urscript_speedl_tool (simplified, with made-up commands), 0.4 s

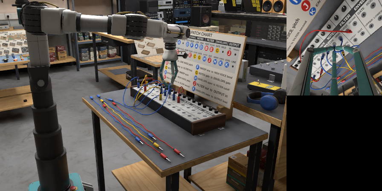R 136 476 1489, 0 100 0, -73 0 -68, 7, tips 0 -9 199, 8 5 200, -9 5 199. Base. Camera 607, -1 34 94, 100 2 0

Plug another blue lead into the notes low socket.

speedl(in_tool([-0.003, 0.000, 0.054, 0.00, 0.00, 0.00]), a=5)
rq_move(255)
set_thumb([0.000, 0.011, -0.001])
set_index([-0.011, -0.007, -0.003])
set_middle([0.010, -0.008, -0.002])
set_base([0.000, 0.000, 0.000])
